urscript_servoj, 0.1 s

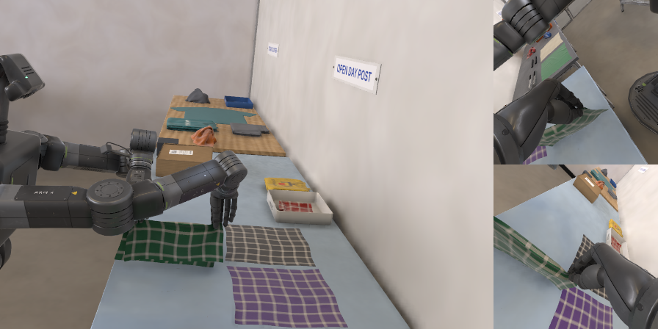R joints 100 5 -74 40 110 -80 -56, 622 23 153, 0 1 -100, 0 100 1, 0, tips 15 40 125, 21 52 126, 4 51 126, -12 47 122, -27 49 109. L joints 81 31 -55 115 94 -83 -9, 387 22 154, 0 1 -100, 0 100 1, 0, tips 15 -40 125, 22 -53 126, 3 -51 125, -12 -47 122, -28 -49 109. Torso joints 201. Base. Camera 545 -1159 674, 12 95 -28, 99 -10 10
servoj([1.7446, 0.0902, -1.2951, 0.6965, 1.9154, -1.4006, -0.9727]) # right
rq_move(255) # right
set_thumb([0.015, 0.040, 0.125]) # right
set_index([0.021, 0.052, 0.126]) # right
set_middle([0.004, 0.051, 0.126]) # right
set_ring([-0.012, 0.047, 0.122]) # right
set_little([-0.027, 0.049, 0.109]) # right
servoj([1.4221, 0.5464, -0.9632, 2.0130, 1.6401, -1.4533, -0.1651]) # left
rq_move(255) # left
set_thumb([0.015, -0.040, 0.125]) # left
set_index([0.022, -0.053, 0.126]) # left
set_middle([0.003, -0.051, 0.125]) # left
set_ring([-0.012, -0.047, 0.122]) # left
set_little([-0.028, -0.049, 0.109]) # left
set_torso([0.201])
set_base([0.000, 0.000, 0.0000])

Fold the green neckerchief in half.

servoj([1.7088, 0.1559, -1.3131, 0.7517, 1.9656, -1.3521, -1.0100]) # right
set_thumb([0.018, 0.064, 0.115]) # right
set_index([0.020, 0.038, 0.120]) # right
set_middle([0.004, 0.044, 0.122]) # right
servoj([1.4227, 0.4956, -1.0146, 1.9888, 1.5861, -1.4552, -0.1469]) # left
set_thumb([0.017, -0.065, 0.115]) # left
set_index([0.020, -0.037, 0.120]) # left
set_middle([0.004, -0.045, 0.122]) # left
